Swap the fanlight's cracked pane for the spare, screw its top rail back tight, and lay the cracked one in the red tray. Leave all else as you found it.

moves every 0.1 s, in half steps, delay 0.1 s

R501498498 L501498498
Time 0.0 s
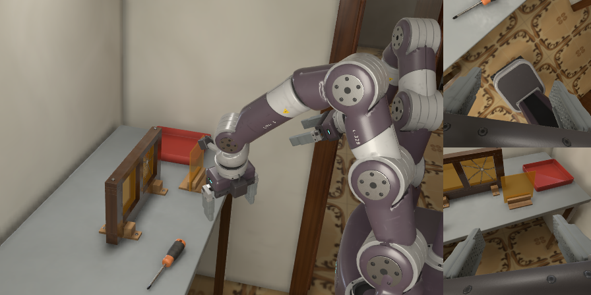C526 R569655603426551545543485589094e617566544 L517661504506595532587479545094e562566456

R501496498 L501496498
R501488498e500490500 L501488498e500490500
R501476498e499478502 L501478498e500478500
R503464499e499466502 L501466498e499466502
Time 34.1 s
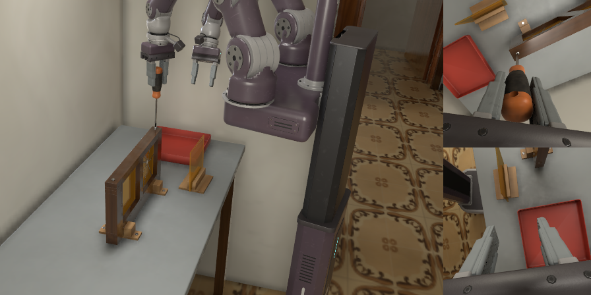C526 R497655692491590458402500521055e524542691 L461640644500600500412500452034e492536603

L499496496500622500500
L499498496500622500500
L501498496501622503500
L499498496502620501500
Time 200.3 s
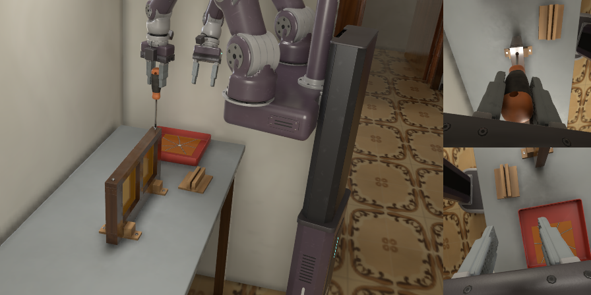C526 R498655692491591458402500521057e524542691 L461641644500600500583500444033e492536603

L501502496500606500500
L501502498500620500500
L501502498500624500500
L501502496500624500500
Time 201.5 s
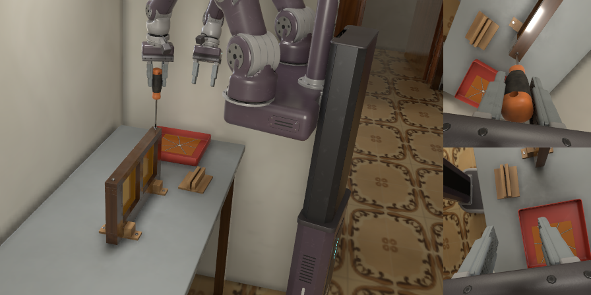C526 R498655692491591458402500521057e524542692 L461641644500600499400500503033e492537603

L501502498502622501500
L501502498502622501500
L501502498502624501500
L503502499502624501500
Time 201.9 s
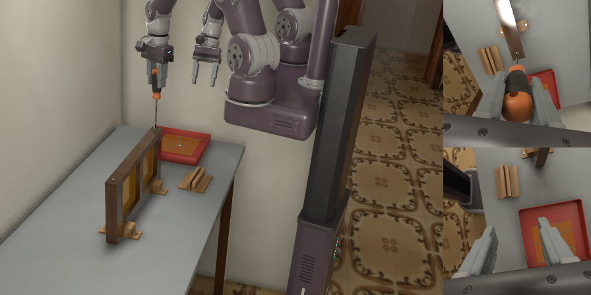C526 R498655692491591459402500521057e524542692 L461641644500600500439500579033e492537603

L503502499500622500500
L501502498500622500500
L501502498501620498500
L501502498503608499500
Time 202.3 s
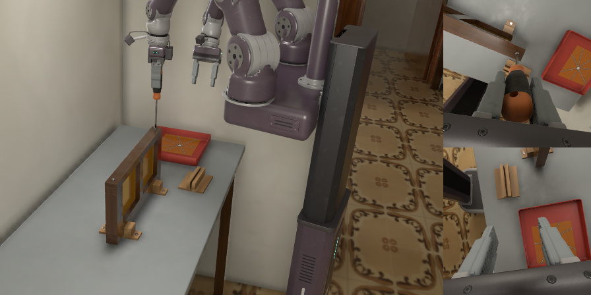C526 R498655692491591458402500521057e524542692 L461641644500600499521501598033e492537603

L503502497502588501500
L503502497502552501500
hold
hold
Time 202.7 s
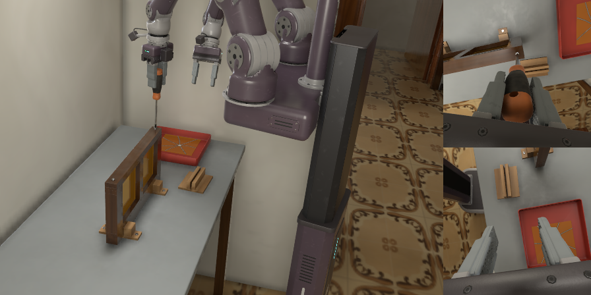C526 R498655692491591459402500521057e524542692 L461641644499600500558500582033e492536603

L501502498501502498500
hold
hold
L503496497502476501500
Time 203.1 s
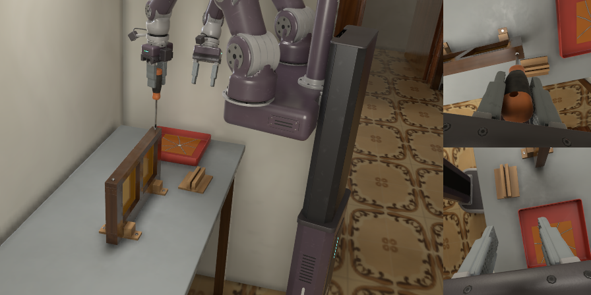C526 R498655692491591458402500521057e524542692 L461641644500600500558500581033e492537603

L503490497502448501500
L501490496501418498500
L501492496501394498500
L501496496500382500500
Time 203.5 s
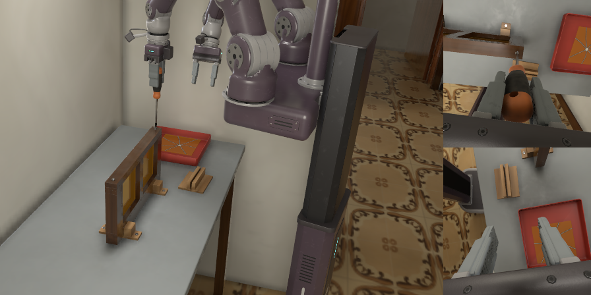C526 R498655692491591458402500521057e524542691 L461640644500600500496500600033e492536602

L503498499500380500500
L503498499500380500500
L501498496500378500500
L501498496500378500500
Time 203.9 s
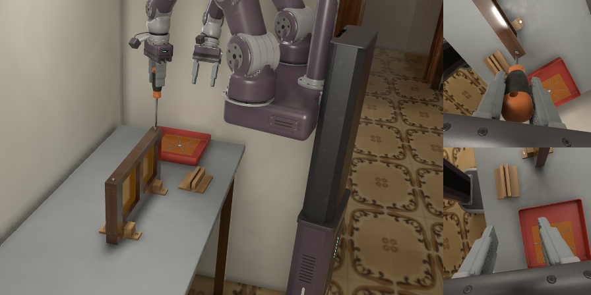C526 R498655692491591458402500521057e524542691 L461640644500600500428500569033e493536603

L501498496500378500500
L503498499500380500500
L503498499501380498500
L501498498501380498500
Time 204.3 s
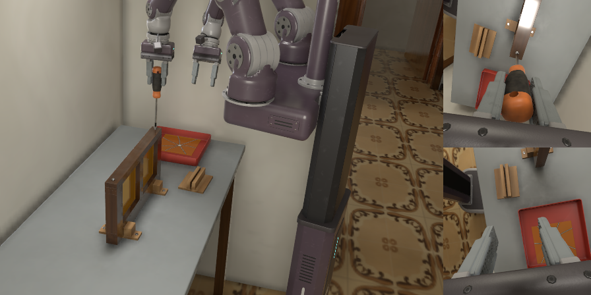C526 R498655692491591458402500521057e524542691 L461640644500600500401500488033e493536603

L501498496500378500500
L501498496500380500500
L501498498502380501500
L501496498502378501500
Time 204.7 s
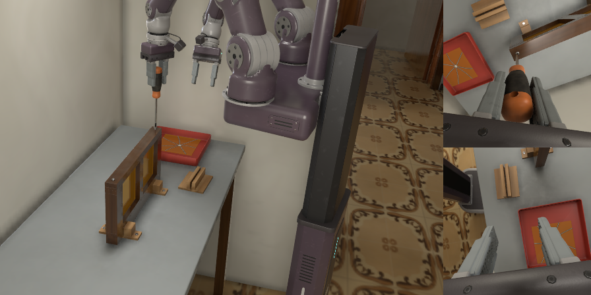C526 R498655692491591458402500521057e524542691 L461640644500600500446500416033e492536603

L501498496500378500500
L501498496500380500500
L501498498500380500500
L501498498502380501500
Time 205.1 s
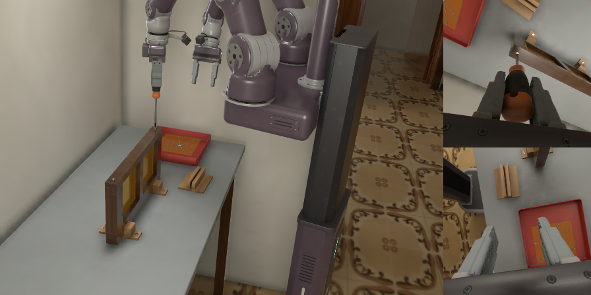C526 R498655692491591458402500521057e524542691 L461640644500600500530500405033e493536603

L501498496502382501500
L501500496500394500500
L501504496500418500500
L501506498500474500500
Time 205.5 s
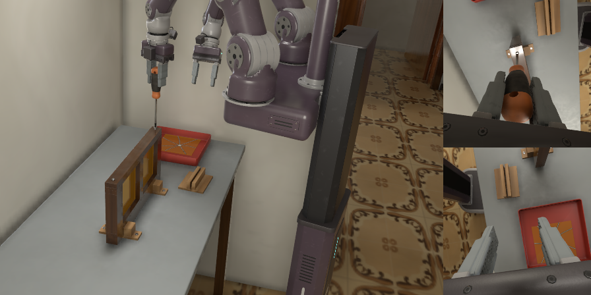C526 R498655692491591458402500521057e524542691 L461641644500600500587500451033e492536603

L501506496500532500500
L501504496500578500500
L501502496502606501500
L501502496500620500500
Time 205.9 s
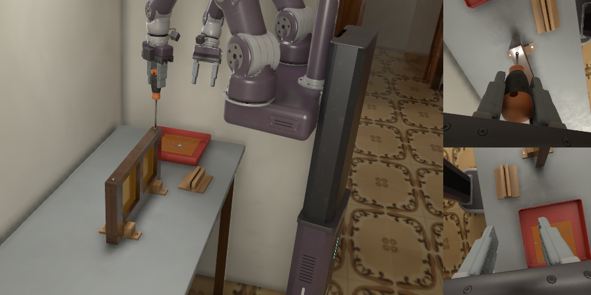C526 R498655692491591459402500521057e524542691 L461641644500600500557500418033e492537603

L501502498500624500500
L501502498499624502500
L503502497501622503500
L501502496502622501500
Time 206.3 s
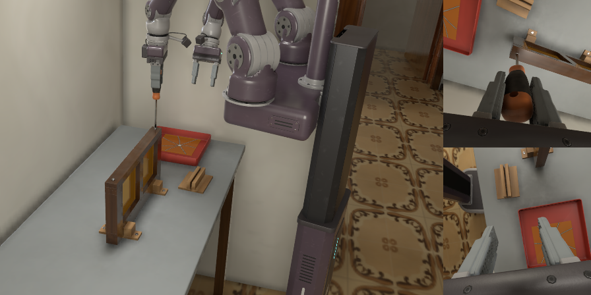C526 R498655692491591458402500521057e524542692 L461641644500600499473499404033e492537603

L501502496502624501500
L501502498502624501500
L501502498501622503500
L501502498502622501500
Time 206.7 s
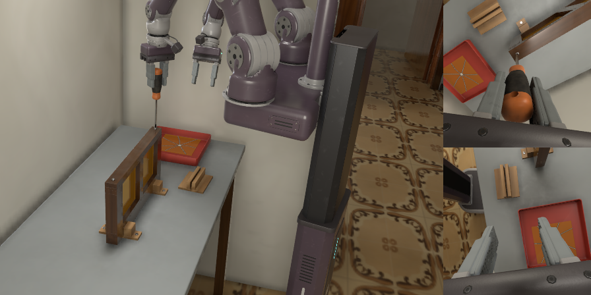C526 R498655692491591459402500521057e524542692 L461641644500600499405500470033e492537603

L501502498502622501500
L501502498502624501500
L503502499502624501500
L503502499502622501500
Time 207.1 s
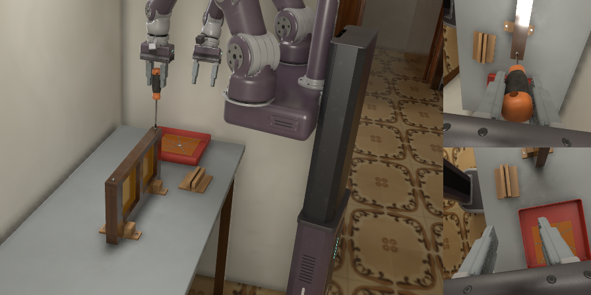C526 R498655692491591459402500521057e524542692 L461641644500600499416500554033e492537603

L503502499502624501500
L501502498502624501500
L501502496502622501500
L501502496502622501500
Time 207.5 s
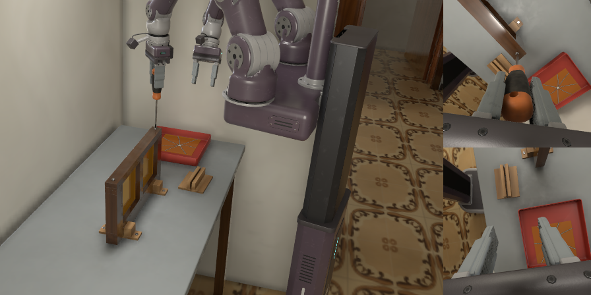C526 R498655692491591459402500521057e524542692 L461641644500600499478501598033e492537603

L501502498500620500500
L501502498500606500500
L501502498500588500500
L501502496502552501500
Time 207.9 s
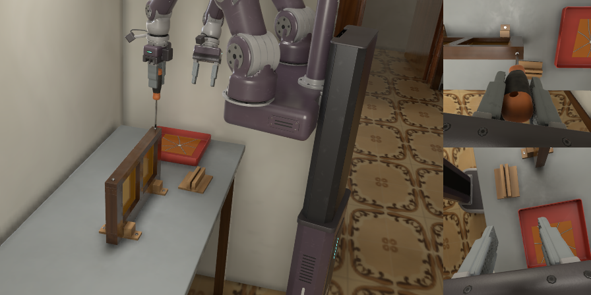C526 R498655692491591458402500521057e524542692 L461641644500600499555501584033e492537603

L501502496502522501500
hold
hold
L501496496500476500500
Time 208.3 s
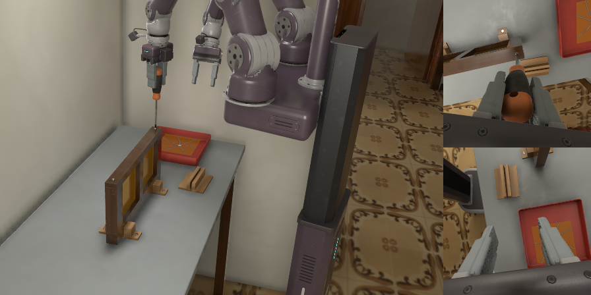C526 R498655692491591459402500521057e524542691 L461641644500600500559500581033e492537603

L503490497500448500500
L503490497502416501500
L503494497502394501500
L501496496500382500500
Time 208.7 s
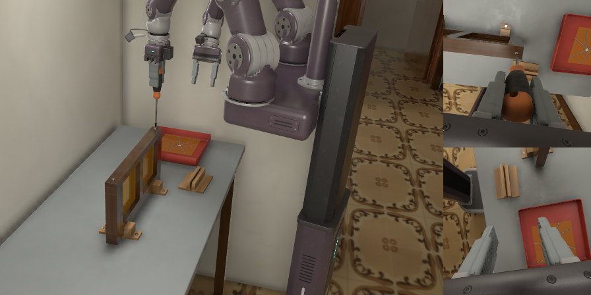C526 R498655692491591458402500521057e524542691 L461640644499600500496500600033e493536602

L501498496501380498500
L501498496501378498500
L501498496500380500500
L503498499500380500500
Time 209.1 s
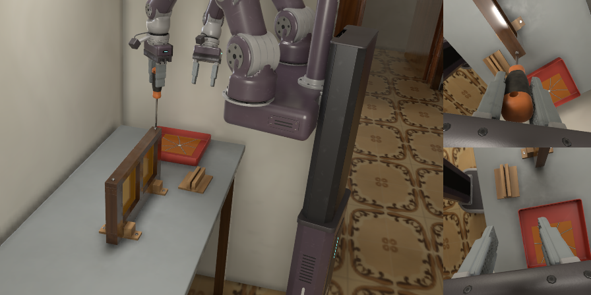C526 R498655692491591458402500521057e524542691 L461640644500600500428500569033e493536602

L503498499500380500500
L501498496500378500500
L501498496500378500500
L501498496501378498500
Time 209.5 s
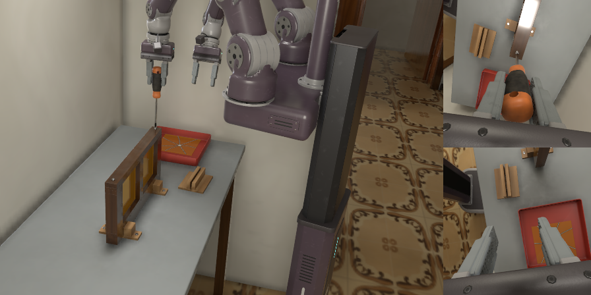C526 R498655692491591458402500521057e524542691 L461640644500600499401500488033e493536603

L501498498501380498500
L501498498500378500500
L501498498500380500500
L501498496502380501500
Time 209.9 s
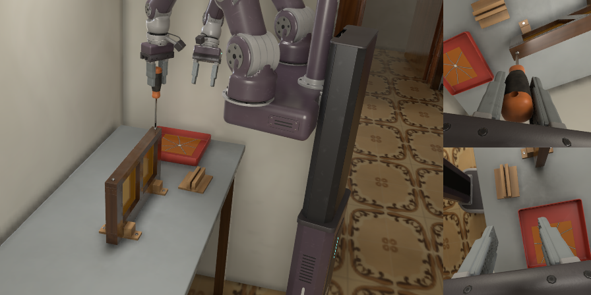C526 R498655692491591458402500521057e524542691 L461640644500600499446500416033e492536603

L501498496502380501500
L501498496500380500500
L501496498500378500500
L501498498500378500500
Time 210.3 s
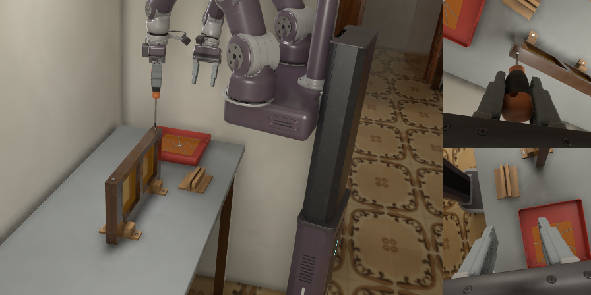C526 R498655692491591458402500521057e524542691 L461640644500600500541500409033e492536603

L501498496502382501500
L501502496502396501500
L501504496500418500500
L501506496500474500500
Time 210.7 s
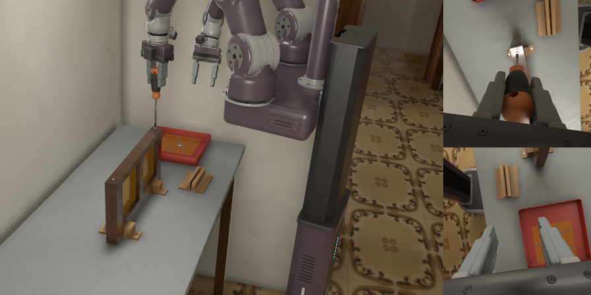C526 R498655692491591458402500521057e524542691 L461641644500600500587500451033e492537603

L501504498500532500500
L501504498500580500500
L501502498500608500500
L501502496502620501500
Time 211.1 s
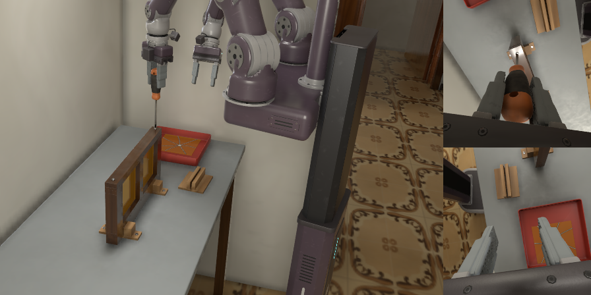C526 R498655692491591458402500521057e524542691 L461641644501600500556499417033e492537603

L501502496502622501500
L503502497501622503500
L503502499499622502500
L501502498500624500500
